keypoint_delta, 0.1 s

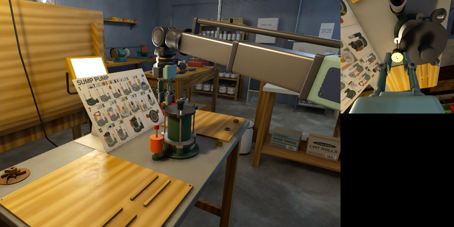R -16 223 813, 0 100 0, 72 0 -69, 27. Base. Camera 406, 1 32 95, 100 -2 0

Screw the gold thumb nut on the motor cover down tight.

R500499499489500510509501492 B500500500
